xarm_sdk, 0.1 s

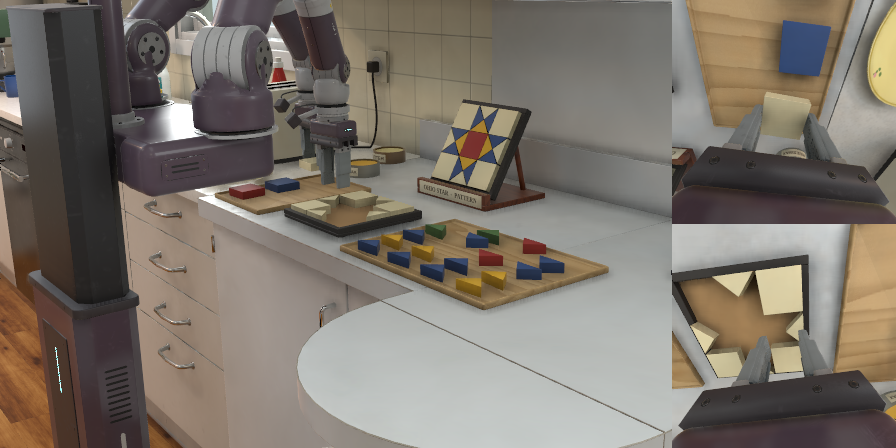R 414 64 72, 0 -1 -100, -5 100 -1, 41. L 515 290 69, 1 0 -100, 10 100 0, 57. Base. Camera -617 -1461 499, 54 80 -27, 82 -57 -4
right.set_servo_cartesian([413.6, 63.9, 71.8, -179.5, 0.0, -176.9])
right.set_gripper_position(367)
left.set_servo_cartesian([514.8, 290.1, 68.8, 179.9, 0.7, 174.5])
left.set_gripper_position(517)
base.move(0.0, 0.0, 0.0)

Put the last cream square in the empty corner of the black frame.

right.set_servo_cartesian([418.5, 23.8, 75.9, -179.5, -0.1, -167.9])
left.set_servo_cartesian([497.7, 252.0, 77.7, 179.9, 0.6, 175.0])
left.set_gripper_position(481)
base.move(0.1, 0.0, 0.0)
